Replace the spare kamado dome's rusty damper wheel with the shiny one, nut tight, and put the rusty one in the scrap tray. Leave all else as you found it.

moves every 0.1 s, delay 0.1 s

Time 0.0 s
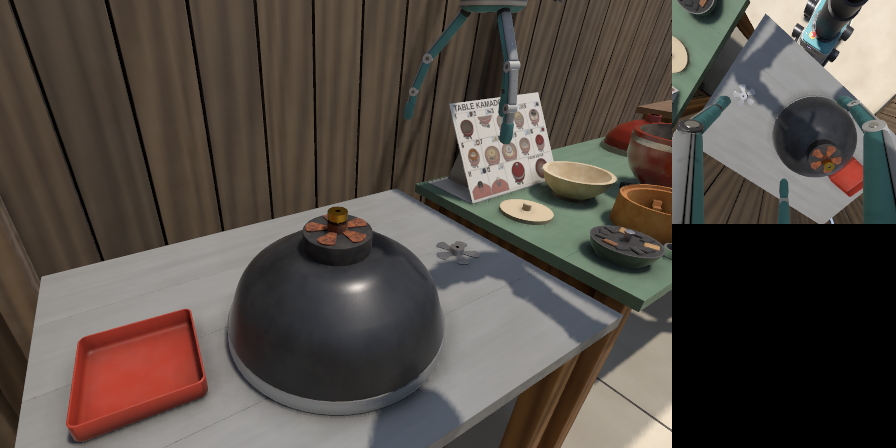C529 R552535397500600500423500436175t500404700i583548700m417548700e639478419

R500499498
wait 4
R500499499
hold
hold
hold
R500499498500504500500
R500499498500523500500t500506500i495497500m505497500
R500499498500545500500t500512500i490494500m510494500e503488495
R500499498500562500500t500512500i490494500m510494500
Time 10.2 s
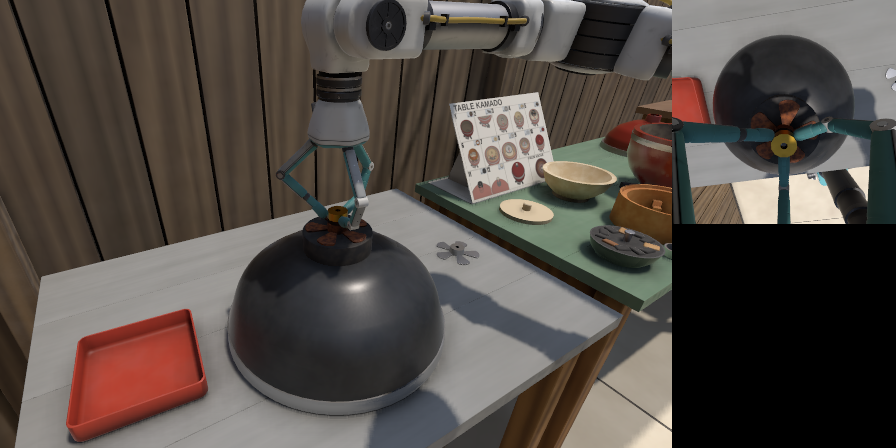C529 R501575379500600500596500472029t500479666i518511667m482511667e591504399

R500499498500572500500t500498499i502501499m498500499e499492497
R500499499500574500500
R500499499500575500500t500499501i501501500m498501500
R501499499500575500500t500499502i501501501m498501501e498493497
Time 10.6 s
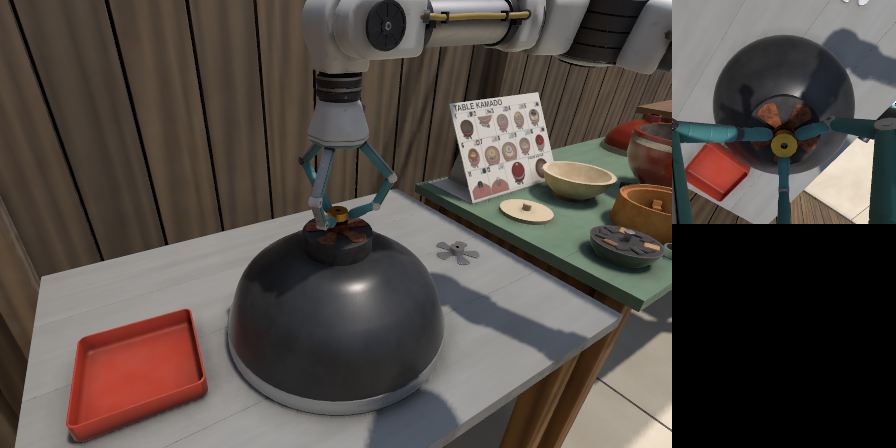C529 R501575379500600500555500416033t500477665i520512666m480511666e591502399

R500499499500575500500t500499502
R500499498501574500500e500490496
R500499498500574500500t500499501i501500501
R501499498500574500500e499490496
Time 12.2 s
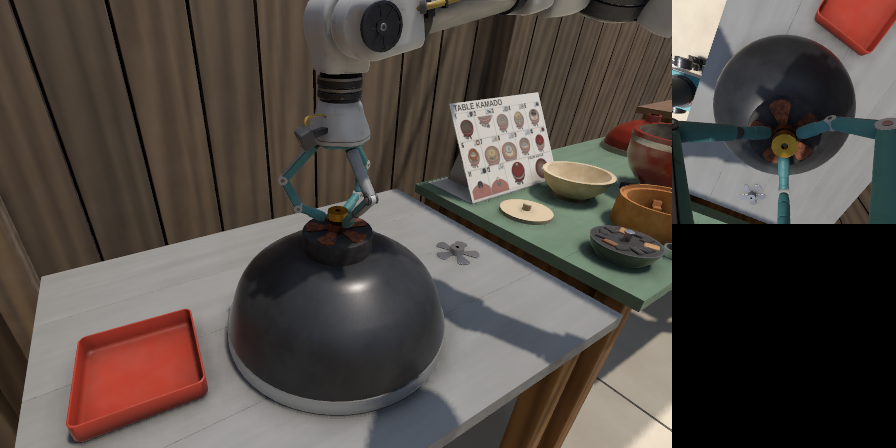C529 R501575379500600500461500592036t500475668i521512667m479512667e591487393

R500498499500574500500
R500499499500574500500e497485485
R500499499500563500500t500505500i496498500m504498501
R500499499501543500500
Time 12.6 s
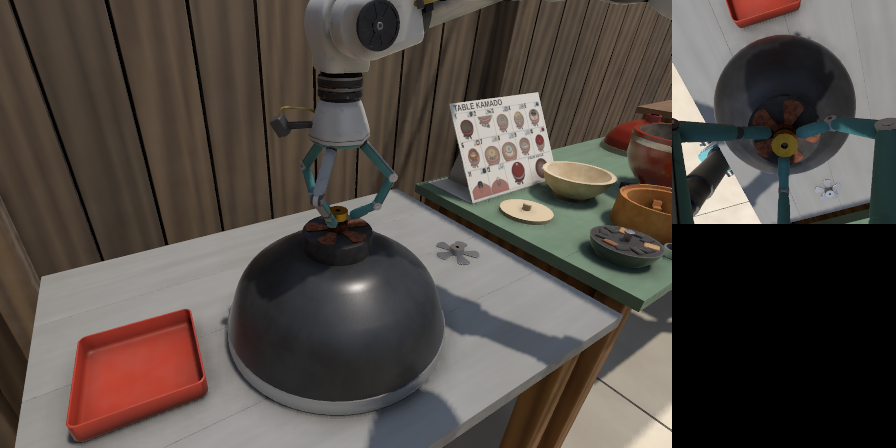C529 R501575379500600500549500587035t500476668i521512667m479512667e590479387

R500499498501523500500t500505500i496498500m504498500
Rt500502499i497499499m502499499
Rt500509494i489494493m510494493
Rt500515490i482490489m517490489
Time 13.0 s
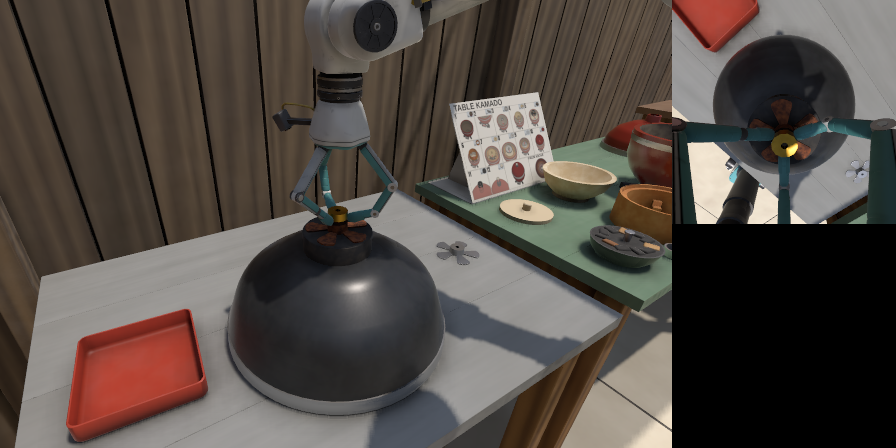C529 R501575379500600500565500576027t500481667i518510667m483510667e590478386

Rt500515490i481490488m518489489
Rt500514492i482490490
Rm516490491
hold
R501497498t500513493
R501495498
hold
Rt500514492i481490489m517489490
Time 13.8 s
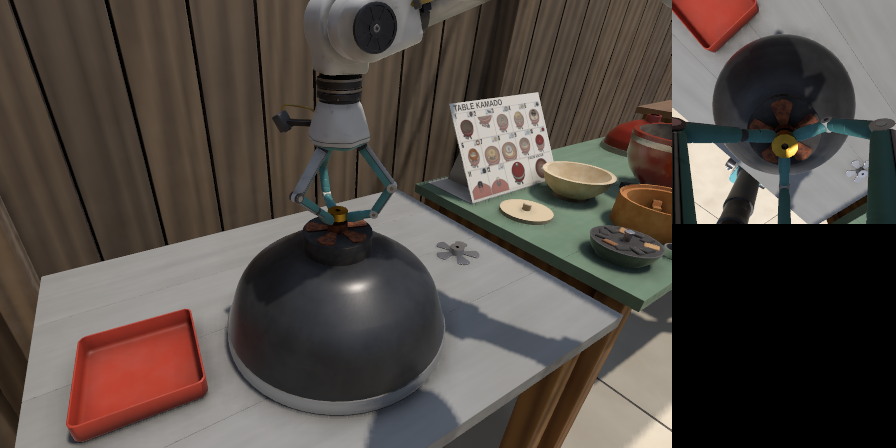C529 R501576379500600500565500576025t500482665i517510666m484510666e590478386

Rt500516490i478488487m520488488
Rt500518489i476487485m522486486
hold
R501496498500499501500t500517490i477488486m520487487
R501496498500483501500t500515491i479489488m518488489
R501496498500461500500t500514492i481490489m517489490e501510508
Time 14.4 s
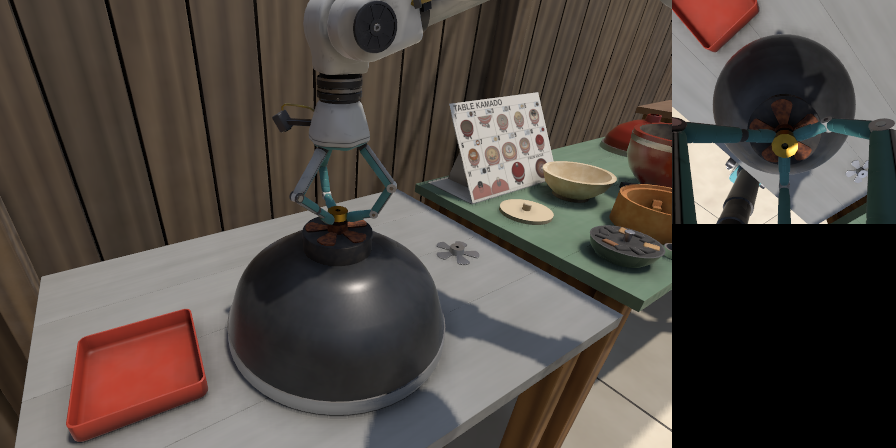C529 R501576379500600500562500578024t500482665i517510666m484509666e590478386

R501496498500441500500t500513493i482490490m516490491e501514511
R501496498500431500500i483490490
R501496498500427500500t500512493m516491490
R501496498500425500500i484490490m516491490e501520513
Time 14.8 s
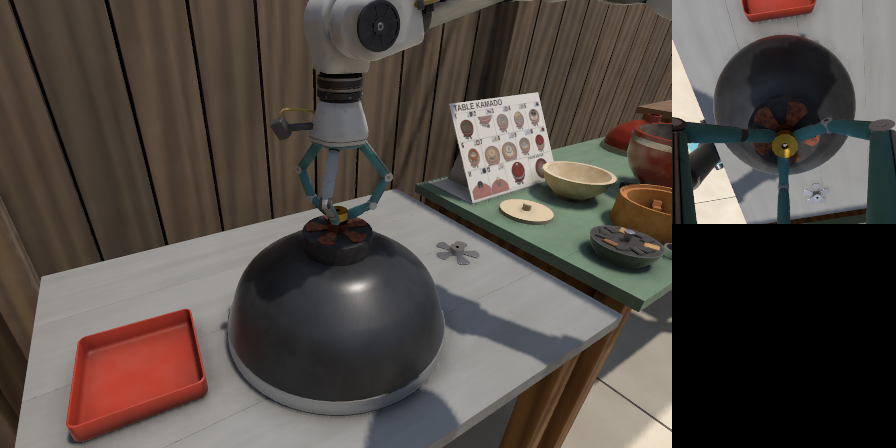C529 R501575379500600500499500600025t500482665i517511666m483509666e591483390

R501496498500425500500t500511494e500519511
R501496498500425501500m515492491e500517511
R501496498500425500500i485490491e500518509
R501496497500425500500e499519508
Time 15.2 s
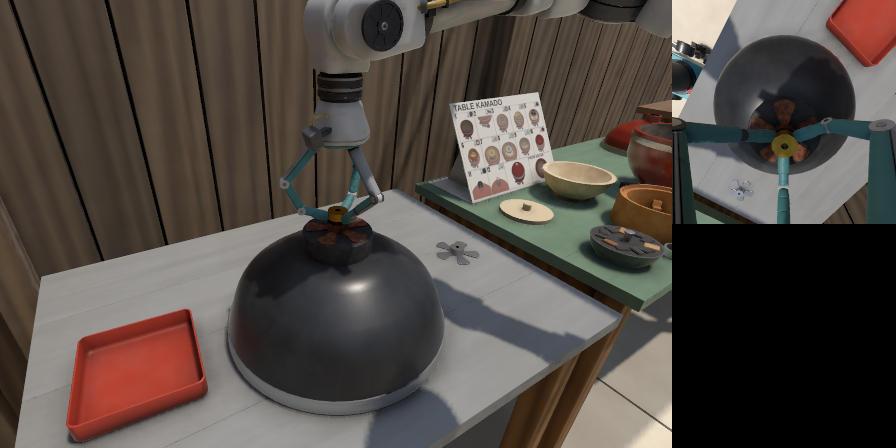C529 R501575379500600500433500574025t500482666i516511666m483509667e591487393

R501496497500425500500e499516506
R501497497500425500500e498516505
R501497497500425500500
R501496497500425500500e498516504
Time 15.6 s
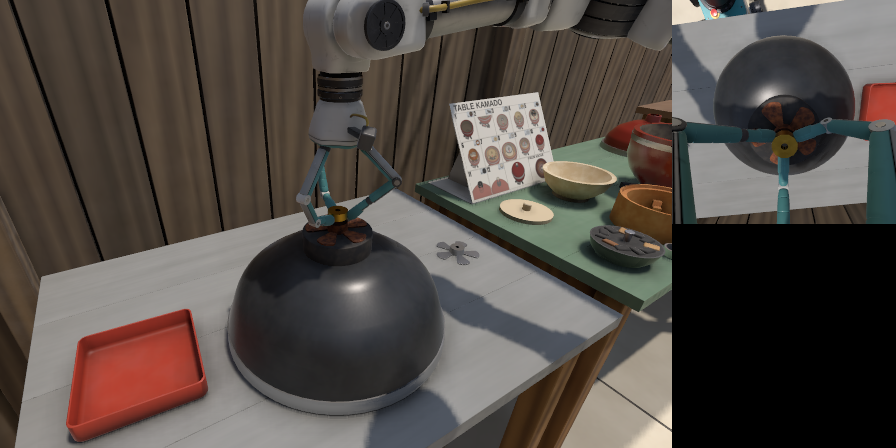C529 R501575379500600499400500500025t500482666i516510666m483509667e592492396

R501496497500425500500e498514503
R501496497500425500500e499511502
R501496497501426500500e497512501
R501496497501426500500t500511494i487490491m517493490e498511501
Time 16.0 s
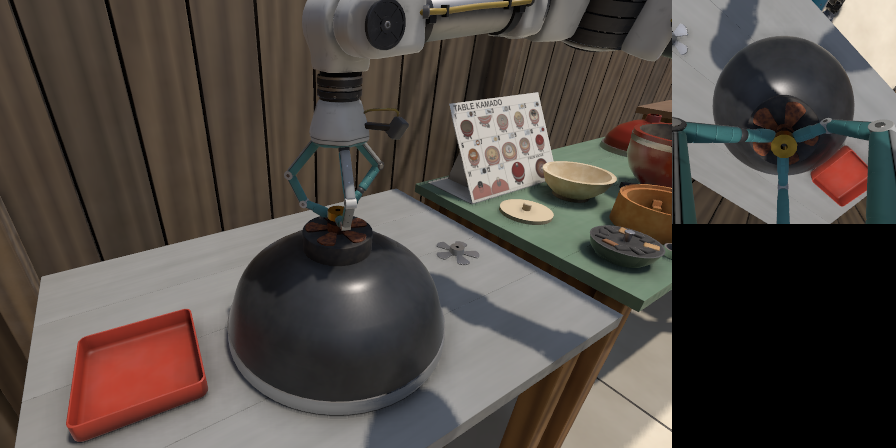C529 R501575379500600499433500426025t500482666i516510666m482508667e592496398

R501497497501425500500e498512501
R501496497500425500500
R501497497500425500500e499510501
R501496497500425500500
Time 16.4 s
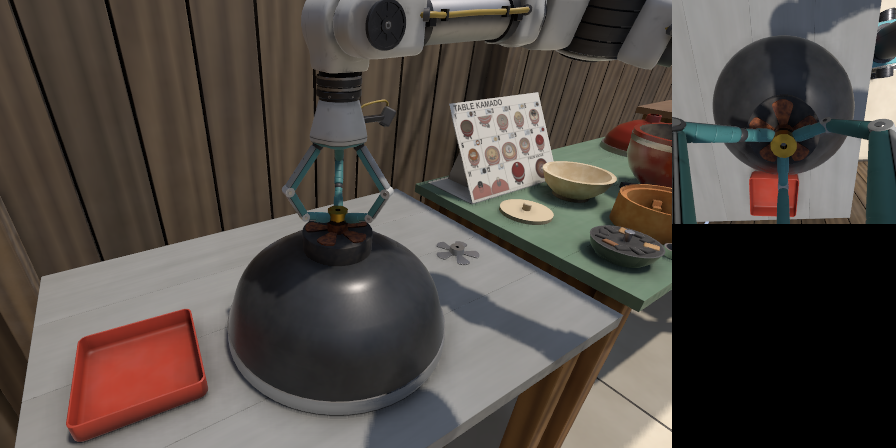C529 R501575379501600500509500400025t500481666i516509666m483508666e591500398

R501496497500425501500
R501496497500425501500e498508501
R501496497500425501500e499506501
R501496497501426500500t500511494i487492492m514494492e499504499
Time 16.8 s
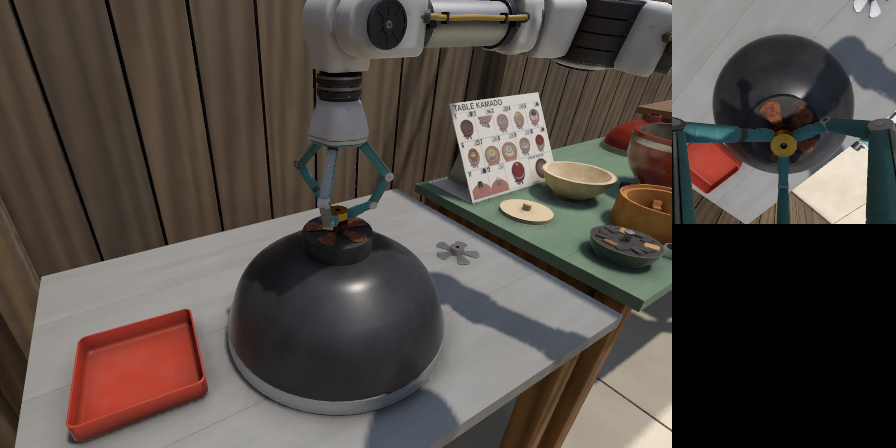C529 R501575379500600499579499439025t500481666i517509666m484509666e591503399

R501496497501441500500t500505498i494496497m507497497
R501496497501462500500t500499500i499500500m500500501
R501497497500497500500t500499500i500501500m499500500
R501498498500531500500t500499499i501500499m498501499
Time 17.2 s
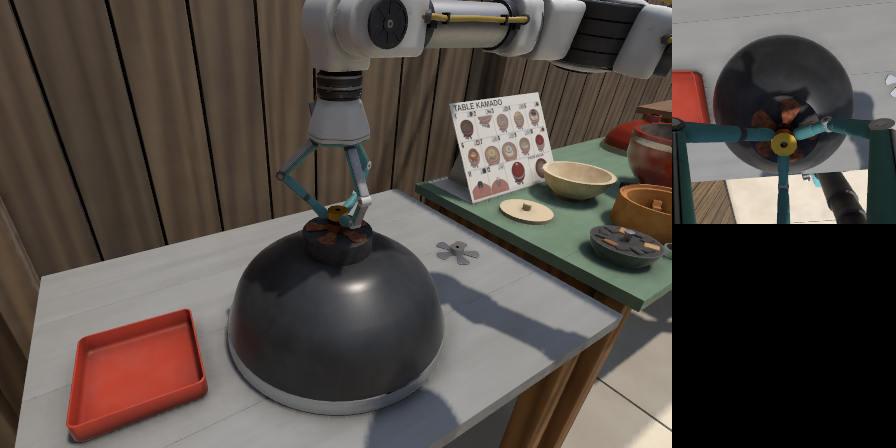C529 R501574379500600500600500495028t500479667i519510668m483509668e591504399

R501499498500557500500t500499499i501500499m498501499e499496498
R500500499501569500500t500498500i501501499m497502500
R500499499501573500500t500498500m498501500
R500499498500574500500e499492497
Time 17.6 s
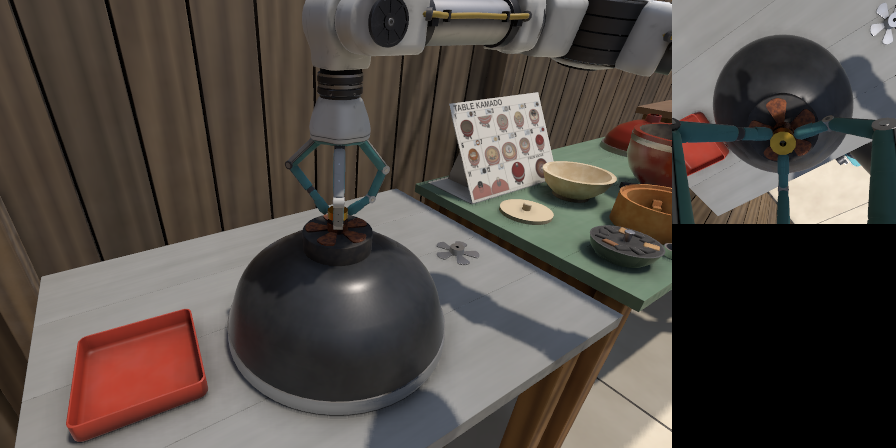C529 R501574379500600500581500442032t500476667i520511667m480510667e591503399

R500499499500575500500t500499499
R500499499500575500500
R500499498500575500500t500501500i501501500m499501500e500492497
R500499499500574500500t500500501
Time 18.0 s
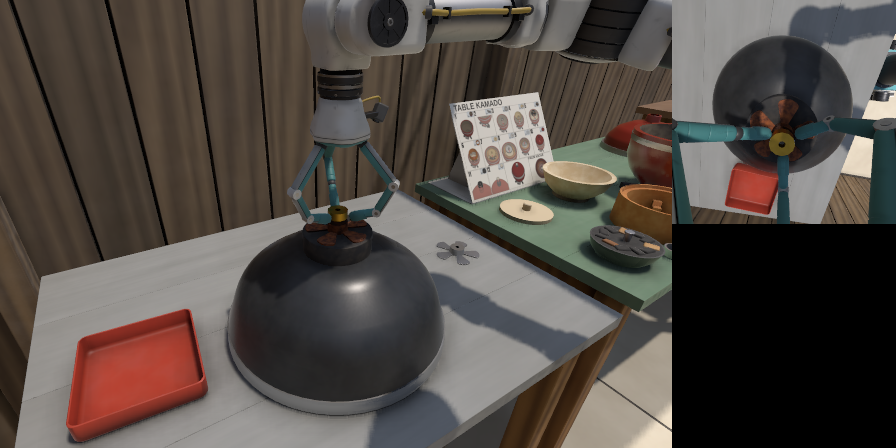C529 R501574379500600500512500401034t500475666i520511667m480511667e591500399

R500499499500574500500m499502501e499490496
R501499499500574500500t500499501i501501501
R500499499500575500500e499491496
R500499498500575500500
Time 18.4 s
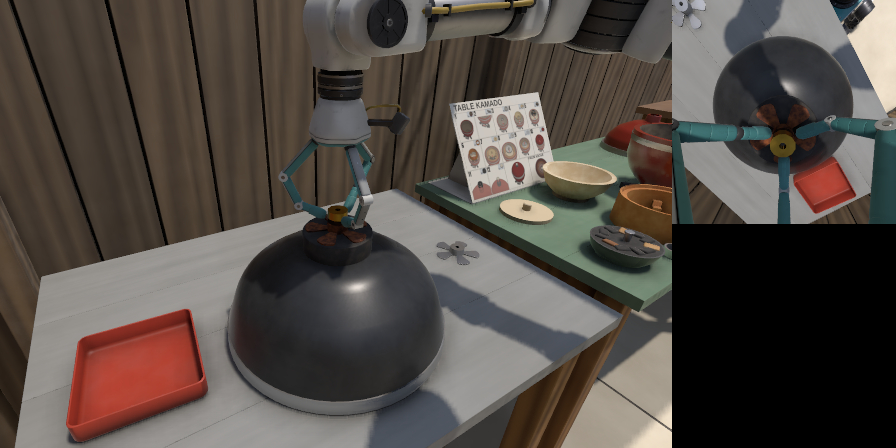C529 R501575379500600500435500424036t500475667i521512667m479512667e592497398

R500499498500575500500e498489494
R500499498500575500500
R500498499500574500500e498487493
R501499498500574500500
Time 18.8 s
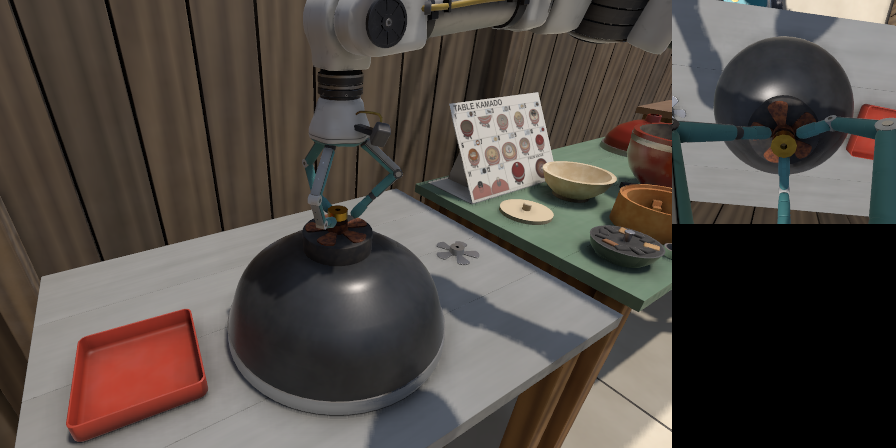C529 R501574379500600500400500497037t500475667i522513668m479512668e592493397

R500499499500574500500e498486492
R500499498500575500500
R500498499500575500500e499485490
R501499498500575500500
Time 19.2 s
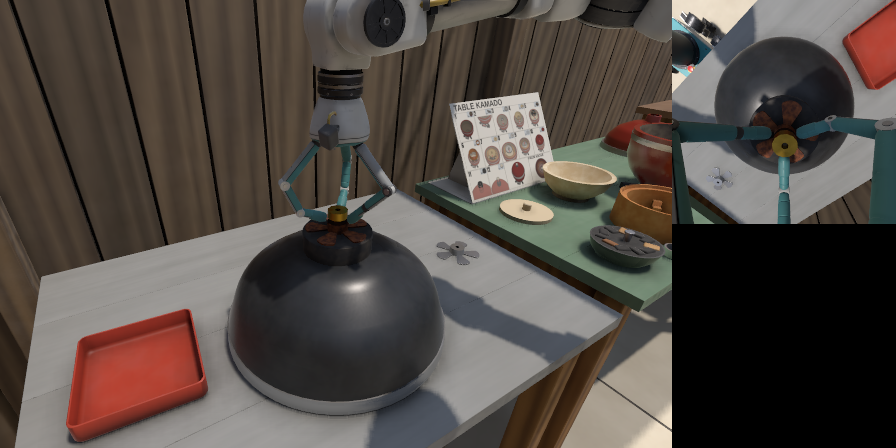C529 R501574378500600500438500578037t500475667i522513668m479512668e591487394

R500499499500575500500e497485488
R500499499500574500500
R500498498500574500500e498484486
R500499498500574500500t500501500i499499500m501499500
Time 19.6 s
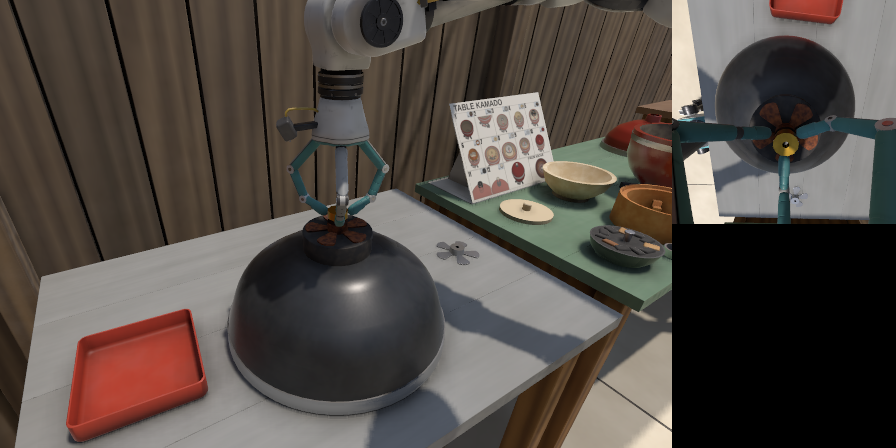C529 R501574379500600500505500600037t500475667i522513668m479512668e591483391

R500499499500560500500t500505500i496497500m504497500
R500499499500539500500
Rt500505500i499500500m504498500
Rt500501499i497499498m502499499
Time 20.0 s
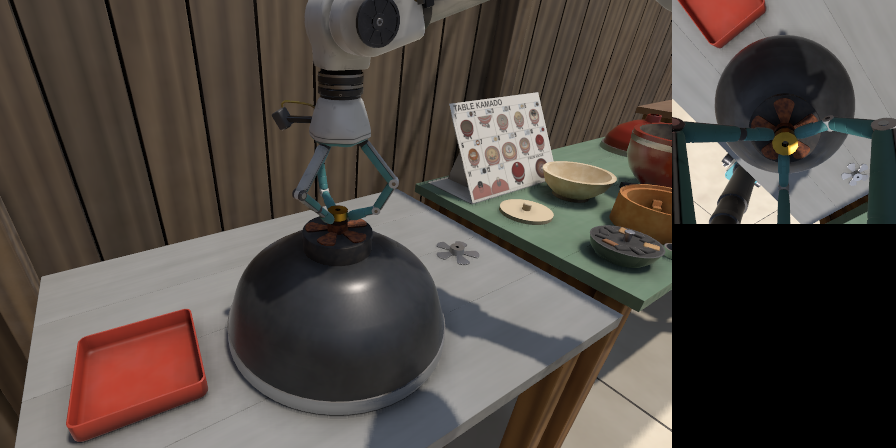C529 R501574379500600500564500577029t500480667i520510668m482510668e591479387

Rt500505497i491496495m506496496
Rt500508495i487493493m510494494
Rt500508495m510494494
hold
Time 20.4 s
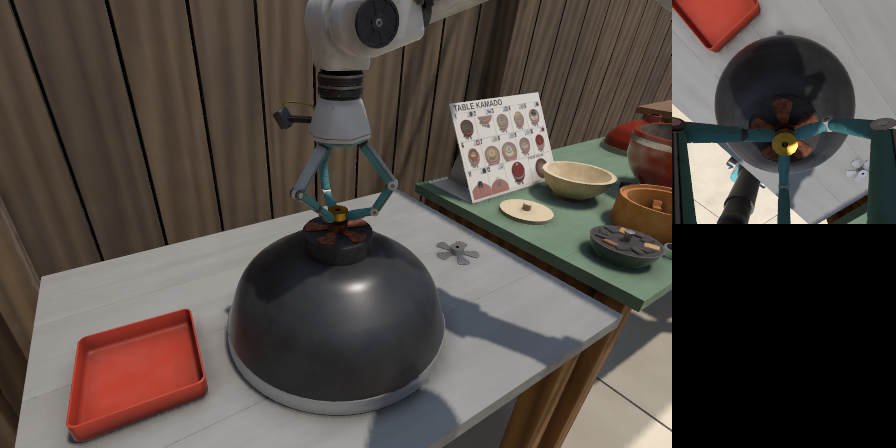C529 R501575379500600500565500576026t500481666i519510667m484509666e591479387

R501498498501494500500e499501499
R501498498501473500500
R501498498500451500500e501512509
R501498498500435500500t500508496i487492493m511494494
R501498498500428500500t500509495i486491492m513493493e500519513
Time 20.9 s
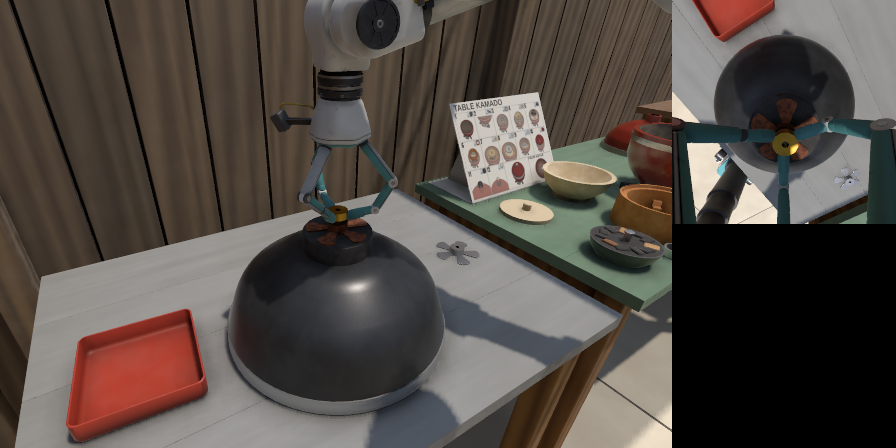C529 R501575379500600500538500593026t500482665i518510667m483509666e591481389

R500498498500426500500t500508496i488492493m511495494
R500498498500426500500t500509495i486491492m513494493e500518510
R500498498500425500500t500510495i485490491m515493492
R500498497500425501500e500517508
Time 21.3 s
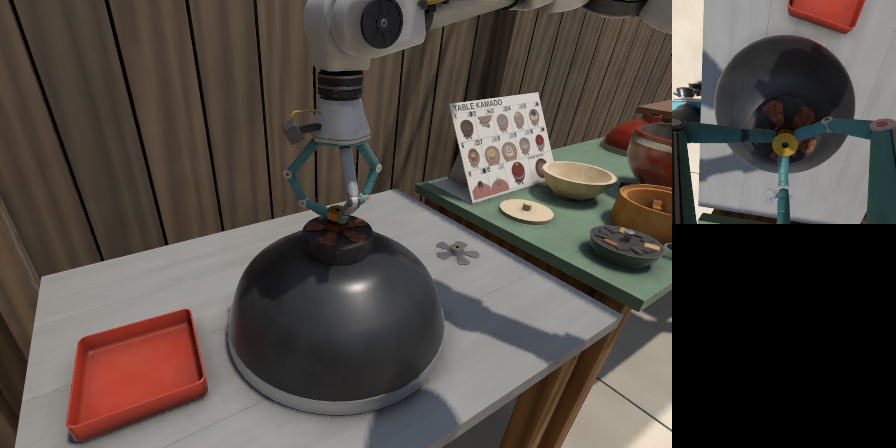C529 R501575379500600500468500595026t500482665i518510667m483509666e591486393

R500498497500425500500t500509495i487491492m514494492
R500498497500425500500t500510494i485490491m516493491e498517506
R500498497500425500500
R500498496500425500500i485489491e498515504
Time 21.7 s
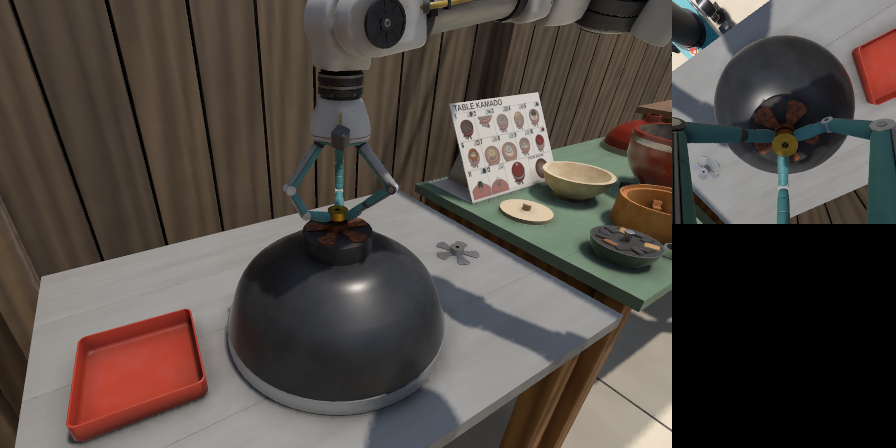C529 R501575379500600500408500540025t500482665i517510667m483509666e592491396

R500498496500425500500t500510495e497515503
R500498496500425500500e497513502
R501498496500425500500e497512502
R501498496500425500500e497513502
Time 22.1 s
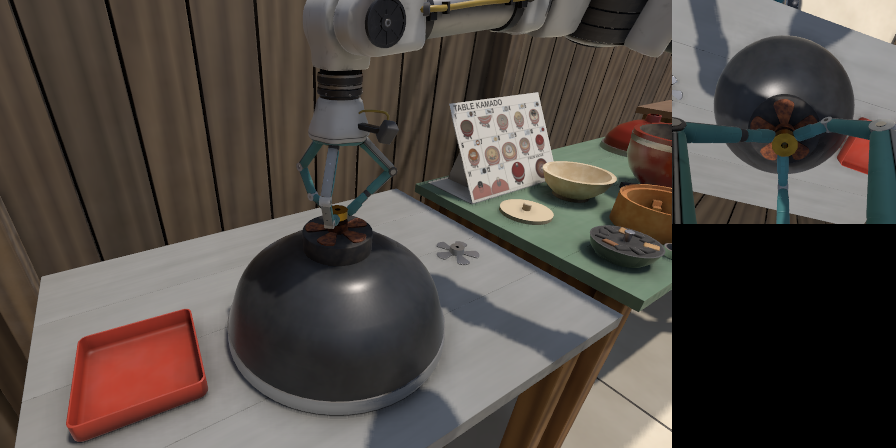C529 R501575379500600500413500450025t500482665i517510667m483508666e592496397

R501498496500426500500e498512502
R502498496501426500500e498512502
R502498496501425500500e499511502
R502498496501425500500i486490491m518495491e500510502
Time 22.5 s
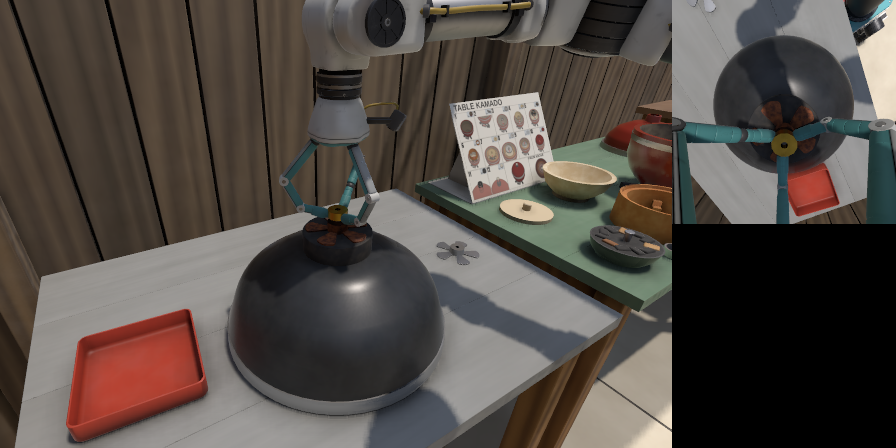C529 R501575379500600500477500403025t500481665i517510667m482508666e591499398

R502498497500425500500e498509501
R502498497500425500500
R502498497500425500500
R502498497501425500500e499509501
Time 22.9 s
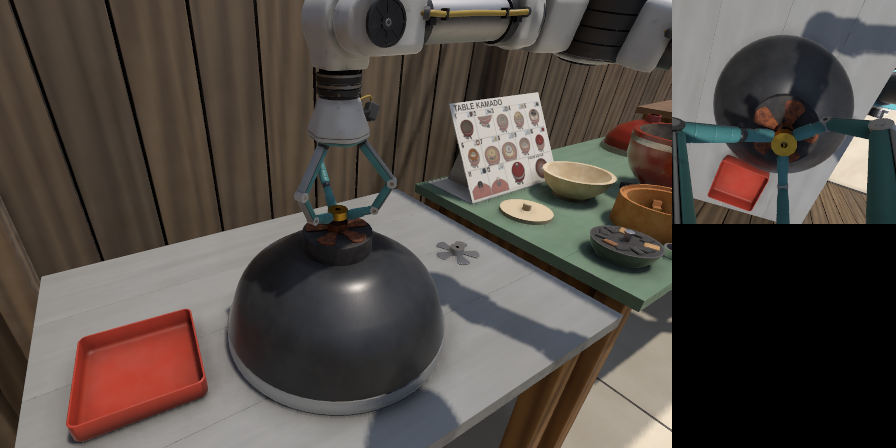C529 R501575379500600500557500418025t500481666i517509667m483508666e591502399

R502498498501425500500
R502497498501432501500t500508496i490494495m511497495
R502498498500451500500t500502499i497498499m503499499e499505500
R502498498500478500500t500499500i499500500m499500500
